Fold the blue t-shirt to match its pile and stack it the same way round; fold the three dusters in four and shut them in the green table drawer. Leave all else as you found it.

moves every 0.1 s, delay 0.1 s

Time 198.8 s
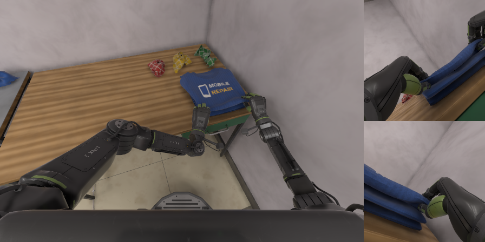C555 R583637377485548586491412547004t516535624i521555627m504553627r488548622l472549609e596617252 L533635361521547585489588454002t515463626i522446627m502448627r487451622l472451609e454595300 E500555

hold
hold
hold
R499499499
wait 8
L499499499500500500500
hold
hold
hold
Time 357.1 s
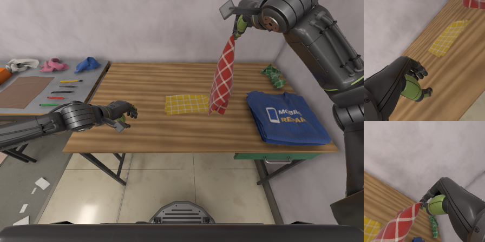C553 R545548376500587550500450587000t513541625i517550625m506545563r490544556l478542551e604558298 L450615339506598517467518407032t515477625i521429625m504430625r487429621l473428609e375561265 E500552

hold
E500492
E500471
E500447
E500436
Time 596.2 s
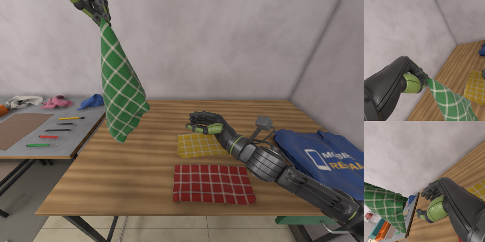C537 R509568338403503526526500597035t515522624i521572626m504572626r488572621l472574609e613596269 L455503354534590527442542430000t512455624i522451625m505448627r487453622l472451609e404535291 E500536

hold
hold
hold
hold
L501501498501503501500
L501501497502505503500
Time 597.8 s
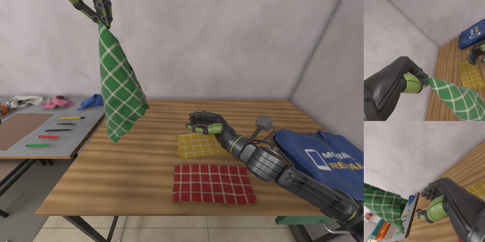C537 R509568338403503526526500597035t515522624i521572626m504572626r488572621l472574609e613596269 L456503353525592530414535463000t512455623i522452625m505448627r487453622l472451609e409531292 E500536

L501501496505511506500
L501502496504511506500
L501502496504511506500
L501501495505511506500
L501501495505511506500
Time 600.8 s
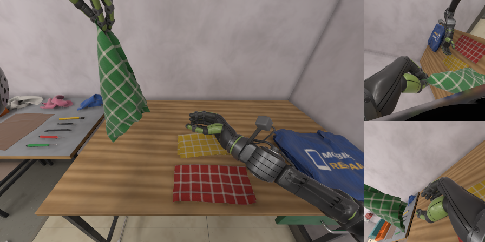C537 R509568338403503526526500597035t515522624i521572626m504572626r488572621l472574609e613596269 L455504351515590540402508517000t512455623i522452625m505447628r487453622l472451609e420520292 E500536

hold
hold
hold
hold
hold
hold
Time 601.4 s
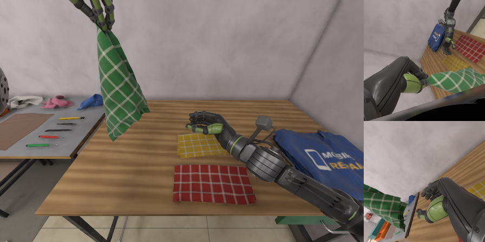C537 R509568338403503526526500597035t515522624i521572626m504572626r488572621l472574609e613596269 L455504351515590540402508517000t512455623i522452625m505447628r487453622l472451609e420520292 E500536

hold
hold
hold
hold
R495501503500499500500t500502500i500497500m500499500r500498500l500498500
R489501509500498501500t500506499i500495499m500498499
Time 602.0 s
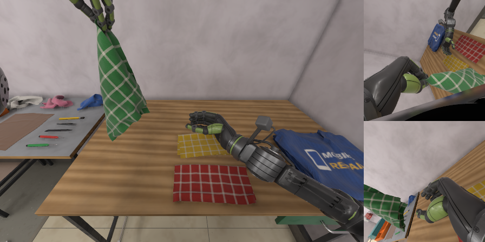C537 R509568338403503526526500597035t515522624i521572626m504572626r488572621l472574609e613596269 L455504351515590540402508517000t512455623i522452625m505447628r487453622l472451609e420520292 E500536

R482502514500497501500t500501500i500498500m500499500
R478502517500496501500t500501500m500498500
R475502517500495501500t500499500
R474501516500495502500
R474501514500496502500
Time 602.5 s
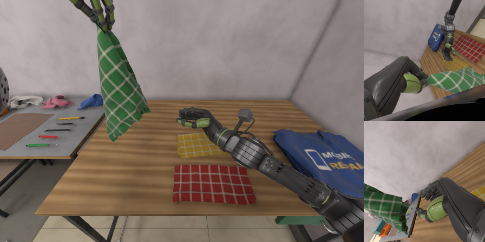C537 R500569345402502519519501598030t515525624i521569626m504569625r488570621l472572609e604597277 L455504351515590540402508517000t512455623i522452625m505447628r487453622l472451609e420520292 E500536

R474501513501496501500e478494521
R472500512501496500500e478491522
R473500510500496500500
R477501506500497500500
R484500504500498500500
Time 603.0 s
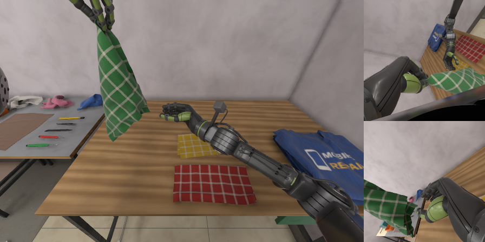C537 R485569353401500511511500599030t515525624i521569626m504569625r488570621l472572609e593596287 L455504351515590540402508517000t512455623i522452625m505447628r487453622l472451609e420520292 E500536

R492500501
hold
hold
hold
R497500498
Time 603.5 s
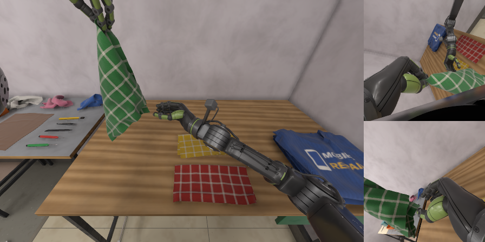C537 R480569354400500509509500600030t515525624i521569626m504569625r488570621l472572609e589596290 L455504351515590540402508517000t512455623i522452625m505447628r487453622l472451609e420520292 E500536

R494500499
R490500499
R487501499
R486501499
R486501500
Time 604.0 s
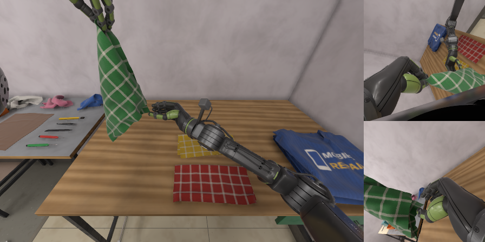C537 R475569354400500509509500600030t515525624i521569626m504569625r488570621l472572609e585597291 L455504351515590540402508517000t512455623i522452625m505447628r487453622l472451609e421520292 E500536

R486500500
R487500500
R490500499
R493500499
hold
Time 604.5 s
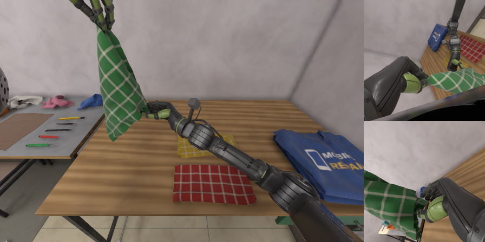C537 R469568355400500509509500600030t515525624i521569626m504569625r488570621l472572609e578598293 L455504351515590540402508517000t512455623i522452625m505447628r487453622l472451609e421520292 E500536

R499500498
hold
hold
Rt500504500i500493499m500495500r500496500l500495500
hold
Rt500504500i500494500m500495500r500496500l500495500
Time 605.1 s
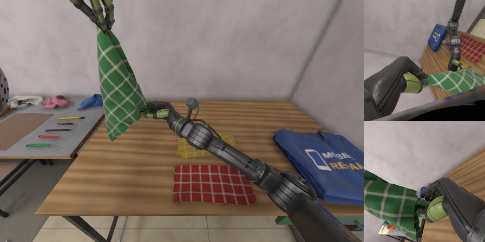C537 R468568355400500509509500600025t515526624i521565625m504566625r488568621l472569609e577598293 L455504351515590540402508517000t512455623i522452625m505447628r487453622l472451609e421520292 E500536

Rt500503500i500496500m500495500r500496500l500495500
Rt500503500i500496500m500495500r500496500l500495500
Rt500503500i500495500m500495500r500496500l500495500
Rt500504500i500495500m500495500r500496500l500495500
Rt500504500i500495500m500495500r500496500l500496500
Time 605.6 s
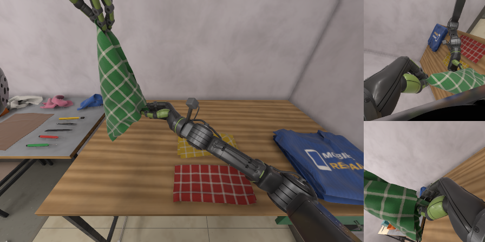C537 R468568355400500509509500600012t515531624i521558626m504559625r488562621l472561609e577598293 L455504351515590540402508517000t512455623i522452625m505447628r487453622l472451609e421520292 E500536

Rt500504500i500494500m500495500r500496500l500495500
Rt500504500i500495500m500494500r500496500l500495500
Rt500504500i500494499m500494500r500496500l501495500
Rt500504500i500494498m500494499r500496500l501495500
Rt500504500i500496499r500495500l500495500
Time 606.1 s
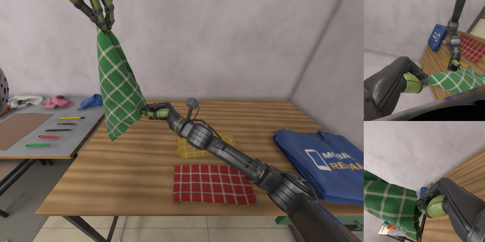C537 R468568355400500509509500600000t515537624i521550626m504550626r488556621l472554609e577598293 L455504351515590540402508517000t512455623i522452625m505447628r487453622l472451609e421520292 E500536

Rt500506500m500497500r500495500l500496500
Rt500507500r500495500
Rt500508499r500495500
Rt501512496i499493498m501496498
Rt503528487i498485493m501492495
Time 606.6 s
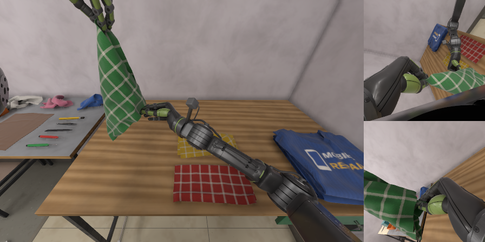C537 R468568355400500509509500600000t515538626i521551626m503548626r488548622l472549609e577598293 L455504351515590540402508517000t512455623i522452625m505447628r487453622l472451609e421520292 E500536

Rt505541477i497477488m502488492
Rt506543474i496476487m502487492
Rt506539476i494477488m502489494
Rt506538477
Rm502488493
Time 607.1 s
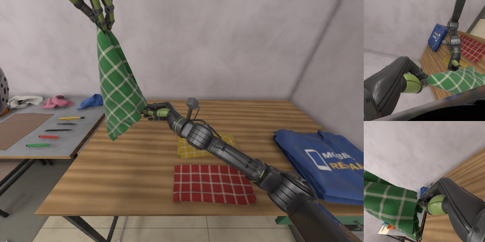C537 R468568355400500509509500600000t514544624i522550626m504548626r488547622l472549609e577598293 L455504351515590540402508517000t512455623i522452625m505447628r487453622l472451609e421520292 E500536

Ri496475487
hold
hold
hold
hold
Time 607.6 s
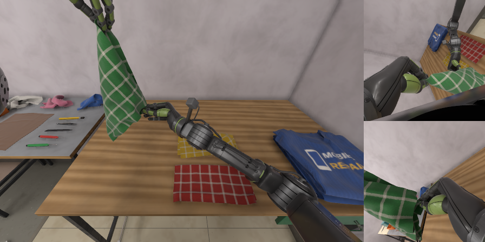C537 R468568355400500509509500600000t514545623i522551626m503548626r488547622l472549609e577598293 L455504351515590540402508517000t512455623i522452625m505447628r487453622l472451609e421520292 E500536

hold
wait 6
R503497499500500499500 L498502489
R505493501500500498500e507482508 L494503482e490507499
R506489502499500496500e510475511 L488504476e480509496
R508486501499500495500e510472511 L485505473e475510492
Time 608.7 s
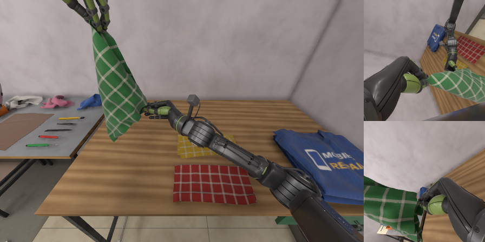C537 R469566356400502509509500600000t514545623i522551626m503548626r488547622l472549609e579595294 L453505347515590541402508517000t512455623i522452625m505447628r487453622l472451609e417522292 E500536

R508485500500499494500 L483506474e477509491
R508486499500500492500 L483507478499502500500e481507490
R508486497501500489500 L482508483499504501500e487504493
R508486495501499487500 L481509486499506501500e490502494
R507486492502499485500 L480510487498506501500e492501494
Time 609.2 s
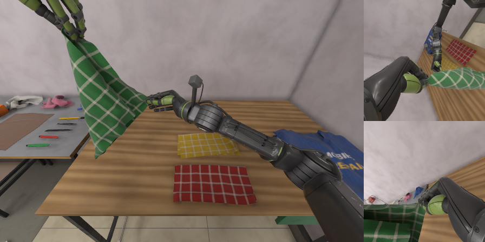C537 R473559356402517509509498600000t514545623i522551626m503548626r488547622l472549609e585580299 L443508337515591540402507520000t512455623i522452625m505447628r487453622l472451609e402527285 E500536

R506486490502499485500 L479510488498506502500e494500494
R506488488502499485500 L480511489498507502500e496500496
R506490488502500485500 L481512491498507501500e495499494
R504491488501500485500 L483513492499506502500e495497493
R502492489501500485500 L485513493499505502500e496496493
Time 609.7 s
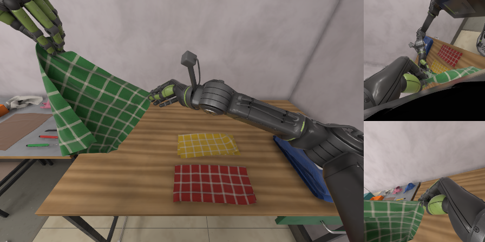C537 R477554352410543509507493600000t514545623i522551626m503548626r488547622l472549609e589560300 L432514332518592534405506532000t511455623i522452625m505447628r487453622l472451609e395527279 E500536

R501494488501499485500 L487514494499506502500e498496495
R501495487501500484500 L488515494499506502500e499496496
R502495487501500484500 L489517494499505502500e499498498
R501495486501500485500 L490517495499505502500e500499499
R501496485501500485500 L490518495499505503500e501499501
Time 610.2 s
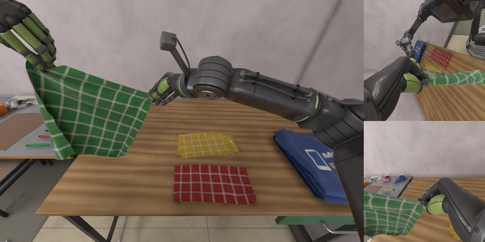C537 R478551346426566510504489599000t514546623i522551626m503548626r488547622l472549609e587544300 L424522330517593531409503540000t511455623i522452625m505447628r487453622l472451609e389526272 E500536

R500497485501500485500 L491518495499505503500e502500502
R500497485501500485500 L492519496499505502500e502501504
R500497485501500485500 L492519497499505502500e503501506
R500498485500501485500 L493520497498504502500e503504507
R500500486499501485500 L494520497498503502500
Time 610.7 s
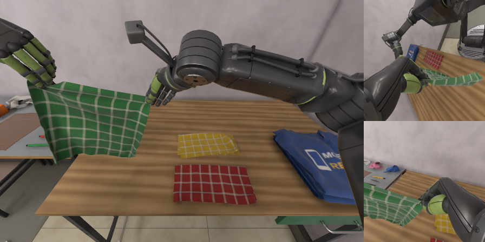C537 R478550339447584511500487599000t515546623i522552626m503548626r488547622l472549609e580531300 L419532329517595528413501549000t511455623i522452625m505447628r487453622l472451609e386527268 E500536

R499500486498501485500 L495521498498501502500
R499500486498502485500 L495522499498500502500
R500499486498502485500 L495522498498500502500
R500499487498502486500 L496522498498500502500
R500500489498502488500 L497519498498500502500
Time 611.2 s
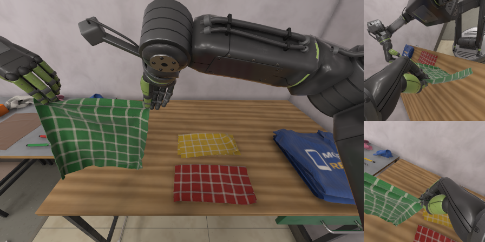C537 R478550332472595510500490599000t515547623i523552626m503548626r488547622l472549609e570521298 L416543329515596524414500550000t511455623i522452625m505447628r487453622l472451609e383532266 E500536

R501500492498501491500 L498514499
R502500495 L500508499
L500503498
hold
hold
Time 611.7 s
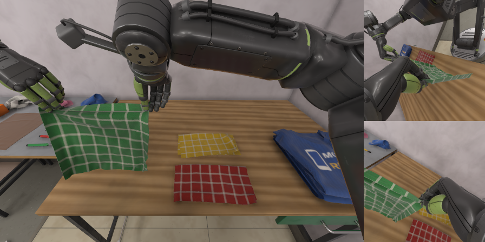C537 R477550329482598508500492600000t515547623i523553626m503548626r488547622l472549609e564517296 L415548329514596523414500550000t511455623i522452625m505447628r487453622l472451609e382535266 E500536

hold
hold
hold
hold
hold
